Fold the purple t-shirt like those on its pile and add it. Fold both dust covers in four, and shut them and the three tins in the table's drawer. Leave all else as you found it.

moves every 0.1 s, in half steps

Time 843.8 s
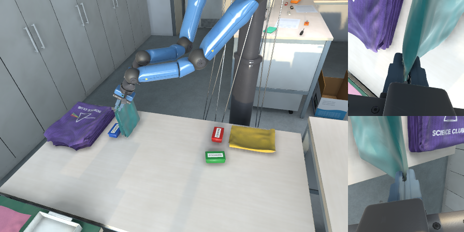C539 R419676525448585509416447514004e504638577 L410682490448585509584553485013e519624499

R526522497 L526520497
R529522496 L529522496
R531522495499500502500 L530522496
R531522495 L531522495501500503500
R533522496 L534522494
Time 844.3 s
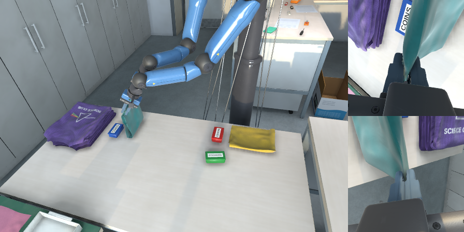C539 R426682524447584509417447514004e510640579 L417687489448585509583553485013e527631499

R536522495501500503500 L534522494
R536522495 L536522495
R536522493 L536524495
R536526495 L536526495499500502500
R536526495 L536526495
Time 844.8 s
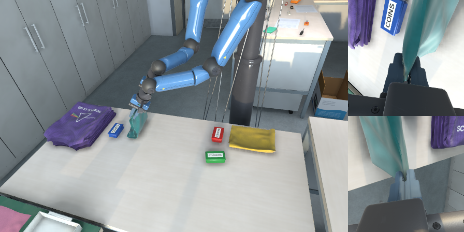C539 R436689522446584509417445514004e515642581 L426694487447584509583554485013e536637500

R536526495499500502500 L536526495501500503500
R536528495501500503500 L536528495
R536528495501500503500 L534528494
R536528495 L534528494501500503500
R534530494499500502500 L536530495
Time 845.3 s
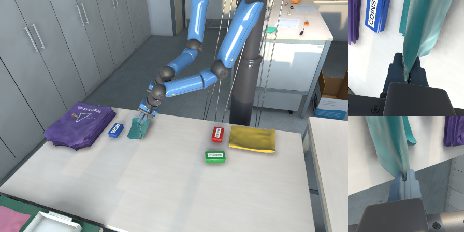C539 R446696520445583510418444514004e519644583 L436702485445583510582556485013e546641501

R534530494 L534530494
R534530494501500503500 L534530494499500502500
R533530496 L533530496
R533530496 L533528496
R533528496 L534528494
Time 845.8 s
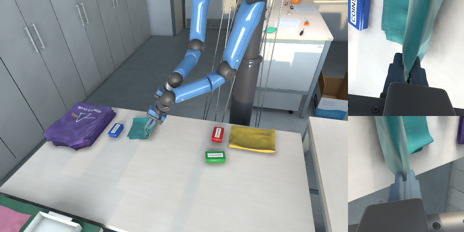C539 R456706518443582510419442514004e523644584 L446711483444582510581557486012e554644502

R531528495 L531530495
R531528495 L530530496
R529528494 L529528494
R529528496 L529526494
R527524495 L529524496
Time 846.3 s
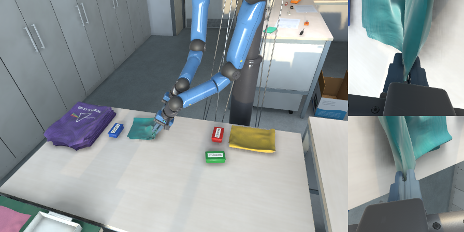C539 R465714517443582510419442514004e525644583 L455719482444582510581557486012e559645502

R529522496 L528524497
R529522496 L526522497
R527520495 L527518495
R524518496 L526518497
R524516496 L524516496
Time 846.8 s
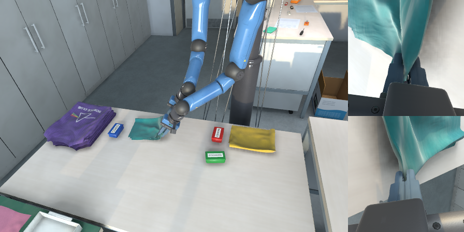C539 R472720516443582510419442514004e526644582 L462725481444582510581557485012e564646503

R522514495 L522514495
R521512497 L521512497
R519510498 L519512498
R516508499 L516508499
R510504498 L510504498
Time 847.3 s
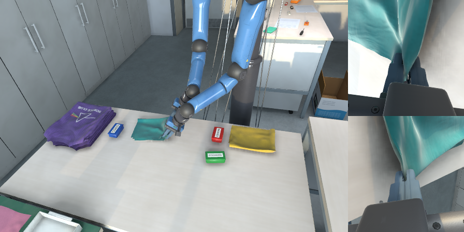C539 R478723515443582510419443514004e527644580 L468729480444582510581557485012e567647504

hold
hold
hold
hold
R499500502499500502510 L499500502502500501510
R500500500499500502509
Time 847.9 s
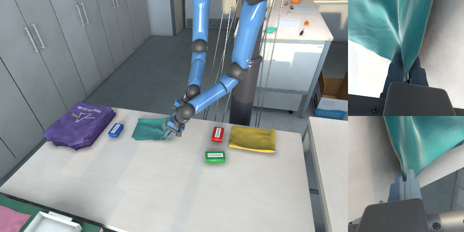C539 R478724515443582510420442514004e527644580 L468729480443582510581558486012e567647504

hold
R500498500
R497498501500500500512 L498498499
R493500501 L496494500
R490498502500500500525 L493494501500500500515
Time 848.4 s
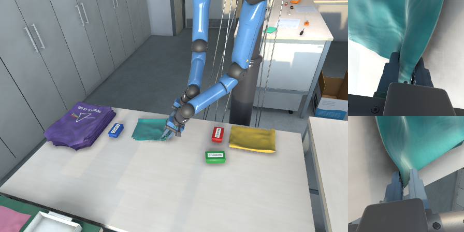C539 R477724515443582510420442514013e527644580 L468728480443582510581558486022e567647504

R488498503 L490494502
R488498503500500500537 L490494502500500500514
R488498501 L493492501
R490498502 L493494501
R490498502 L490494502
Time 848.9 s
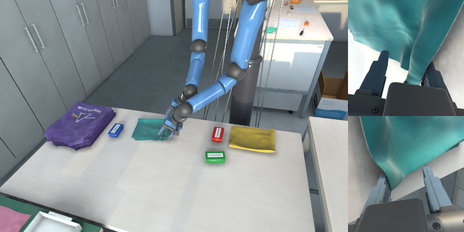C539 R474723515443582510420442514050e526644581 L465727480443582510581558486050e565647504

R492500503
R496500500 L499498502
hold
hold
hold
R508498497 L510498498
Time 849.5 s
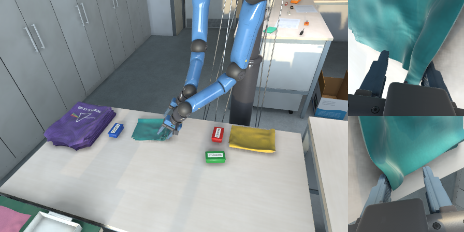C539 R473723515443582510420442514050e526644581 L464726480443582510581558486050e565647504

R517498497 L521498497
R522498495 L529496494
R524496496 L532492493
R523494498501500498500 L533488496
R521494499 L533486496498498499500
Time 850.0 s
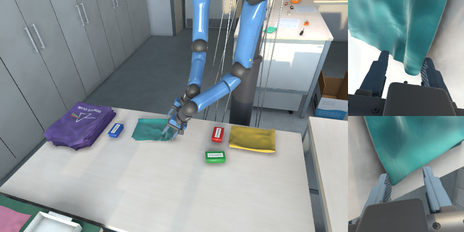C539 R478722514443582510419442514050e528644581 L472724479443582510581558486050e572648506

R515492500500494496500 L531484495499494497500
R510488502501488494500 L527482495500488496500
R507480510501484494500 L527476495500484491500
R504474515500482491500 L527470495500482491500
R504468524500482491500 L524464496500482491500
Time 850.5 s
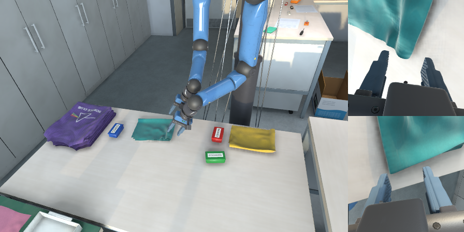C539 R481718516448585504415447504050e529646589 L480718477447585503585553496050e580648510

R504462529500482491500 L521460497500482491500
R502460534500482491500 L520458496500482491500
R501458536500484491500 L517456497500484491500
R501456536501486494500 L512458497500486491500
R501458536501488494500 L510460498502486492500
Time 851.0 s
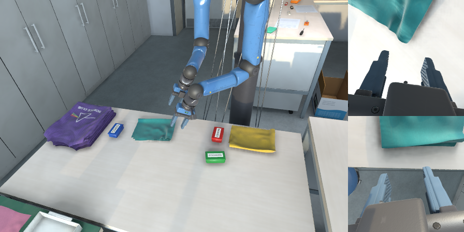C539 R482707524454589496411454491050e532648604 L485708477454589496588546508050e584648512

R501464531501488494500 L505462498501488494500
R499470526500490496500 L504468497500492496500
R500482515 L501482498499496497500
L500494500
R500500500
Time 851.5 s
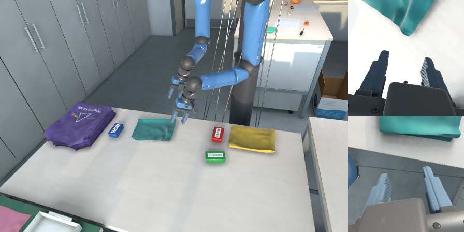C539 R482700531459591492411458484050e534648610 L486700476458591492589542516050e584648512

hold
E498500
E486499
E462499
E432498
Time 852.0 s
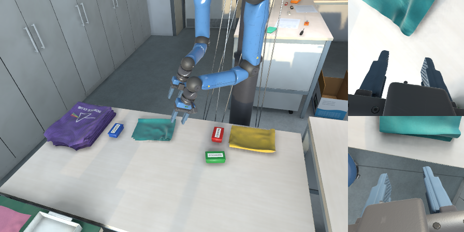C539 R482700531458591493411458484050e534648610 L486700476458591492589542516050e584648512

E402498
E376497
E357497
E346496
E344496
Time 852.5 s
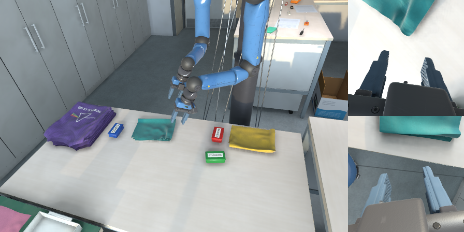C539 R482700531458591493411458484050e534648610 L486700476458591492589542516050e584648512

E351496
E367497
E391498
E421498
E453499
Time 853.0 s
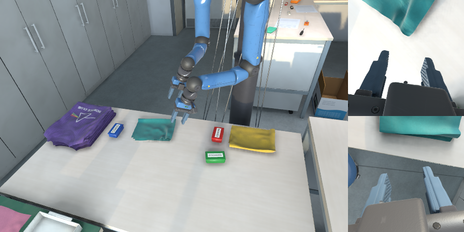C539 R482700531458591493411458484050e534648610 L486700476458591492589542516050e584648512

hold
hold
hold
hold
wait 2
E502500
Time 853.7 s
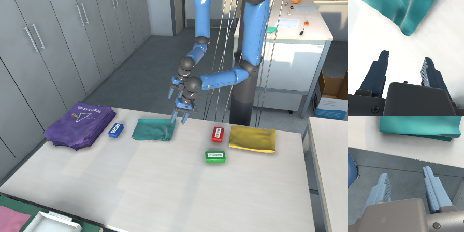C539 R482700531458591493411458484050e534648610 L486700476458591492589542516050e584648512

E514501
E538502
E568504
E599506
E624507
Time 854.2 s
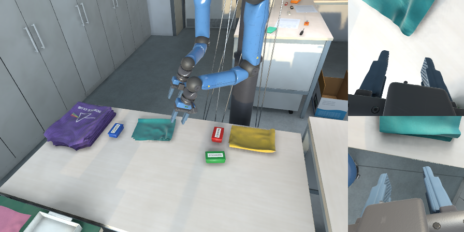C539 R482700531458591493411458484050e534648610 L486700476458591492589542516050e584648512

E643508
E654509
E656509
E649509
E633508
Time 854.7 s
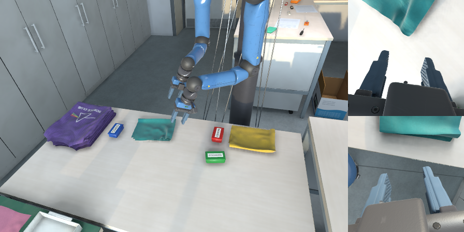C539 R482700531458591493411458484050e534648610 L486700476458591492589542516050e584648512

E609507
E579505
E546503
hold
hold
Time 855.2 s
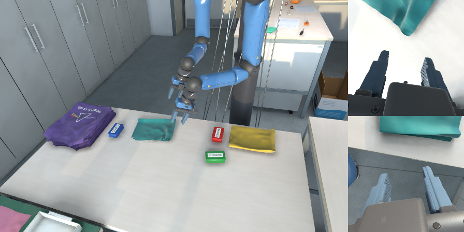C539 R482700531458591493411458484050e534648610 L486700476458591492589542516050e584648512

hold
hold
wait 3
B499497504
B498492512
B497487520
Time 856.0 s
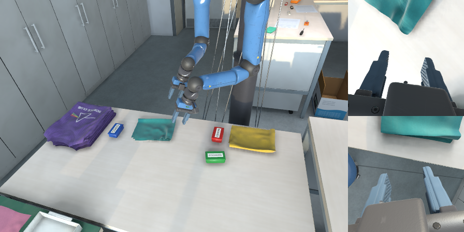C539 R483700530459591492411458482050e533648611 L488700476459591491589542518050e585648514

B495482528
B494477535
B493472543
B492468550
L499500502 B491464556
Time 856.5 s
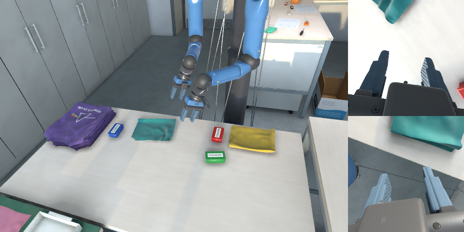C539 R486700532460591485415458468050e524648618 L501700478461591485585542532050e590648530

B491460561
B491457566
B490455571
B490452574
B489450577
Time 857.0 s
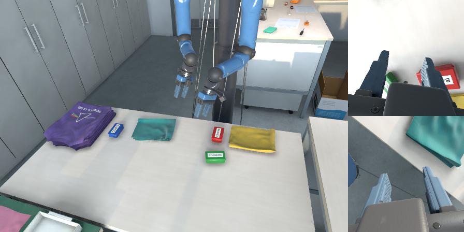C539 R492700534466591475427458446050e506648627 L520700487466591475573542553050e592648559

B489449579
B489449580
B489448580
B489448580
B489449579
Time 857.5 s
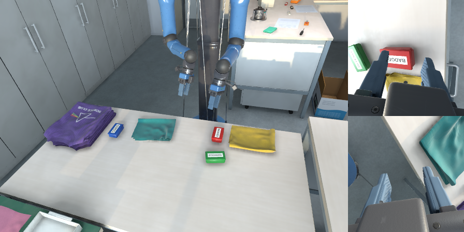C539 R497700538474591466445458428050e482648632 L537700500474591466555542572050e585648593

B490451576
B490453573
B490456569
B490459565
B491462559
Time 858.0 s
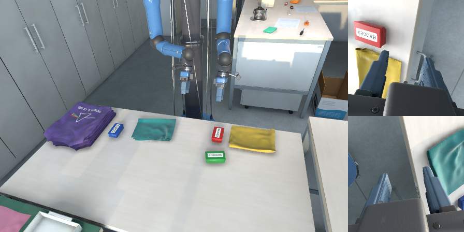C539 R500700543485591461467458416050e460648629 L549700518485591460534542584050e570648620

B492466554
B493470547
B493474540
B494479532
B496484525
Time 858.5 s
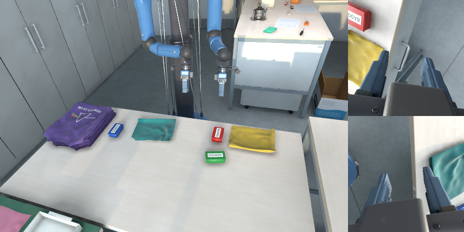C539 R501700547492591459483458411050e447648624 L554700531492591458518542589050e557648634

B497490517
B498495509
hold
hold
hold
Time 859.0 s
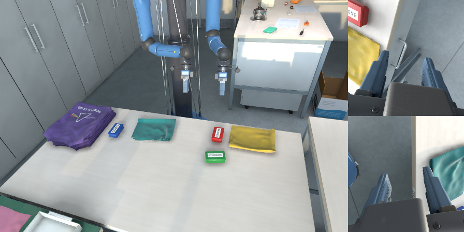C539 R502700547493591458485458411050e445648623 L555700532493591458516542589050e554648637

hold
hold
R494496499 L502498500500494504500
R490494499 L506498499501490506500
R488494497 L508500497501486508500
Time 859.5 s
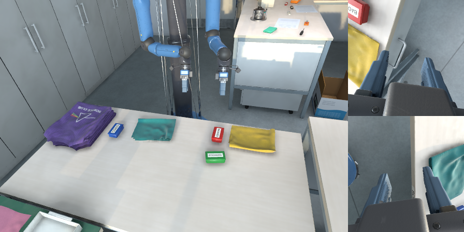C539 R500699547493591458485458411050e444648624 L556700532492591458510542590050e554648637

R488492497 L509500495501484510500
R486490497 L509498495501484510500
R484490497 L508498497501484510500
R484490497 L510498497501482512500
R482490496 L512498495501480514497
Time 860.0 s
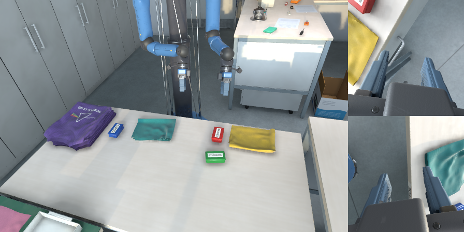C539 R496696546493591458485458411050e443648625 L558699531489590458490541590050e554648635

R482490496 L510498495501478514500
R482490496 L511500493501478512500
R480488496 L513500493501478514500
R480488496 L513498493501476516500
R478488496 L513496493501474516500
